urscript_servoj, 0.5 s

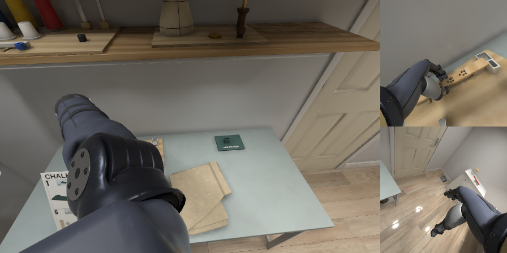R joints 119 66 -75 98 -92 99 -149, 494 -362 1432, 0 0 -100, 100 0 0, 96, tips 15 -12 123, 21 106 124, 4 106 125, -13 107 122, -28 104 102. L joints -45 76 -42 56 103 33 48, 101 774 823, 21 2 -98, -48 -87 -12, 18, tips 15 -31 123, 23 -64 125, 6 -64 125, -10 -41 58, -21 -40 53. Torso joints 847. Base. Head 57 45. Camera 94 69 1561, 38 60 -70, 84 -54 0
servoj([2.0847, 1.1535, -1.3041, 1.7098, -1.6040, 1.7225, -2.5949]) # right
rq_move(0) # right
set_thumb([0.015, -0.012, 0.123]) # right
set_index([0.021, 0.106, 0.124]) # right
set_middle([0.004, 0.106, 0.125]) # right
set_ring([-0.013, 0.107, 0.122]) # right
set_little([-0.028, 0.104, 0.102]) # right
servoj([-0.7906, 1.3325, -0.7408, 0.9828, 1.7920, 0.5712, 0.8299]) # left
rq_move(207) # left
set_thumb([0.015, -0.031, 0.123]) # left
set_index([0.023, -0.064, 0.125]) # left
set_middle([0.006, -0.064, 0.125]) # left
set_ring([-0.010, -0.041, 0.058]) # left
set_little([-0.021, -0.040, 0.053]) # left
set_torso([0.847])
set_base([0.000, 0.000, 0.0000])
set_head([0.9999, 0.7806])

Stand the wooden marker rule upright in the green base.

servoj([2.0860, 1.1538, -1.3032, 1.7079, -1.6030, 1.7240, -2.5965]) # right
servoj([-0.6163, 1.3224, -0.6660, 1.0958, 1.9800, 0.6928, 0.3848]) # left
rq_move(246) # left
set_thumb([0.019, -0.061, 0.110]) # left
set_index([0.022, -0.047, 0.119]) # left
set_middle([0.005, -0.049, 0.118]) # left
set_ring([-0.010, -0.042, 0.056]) # left
set_little([-0.022, -0.042, 0.051]) # left
set_base([0.000, 0.000, 0.0003])
set_head([0.9981, 0.7808])
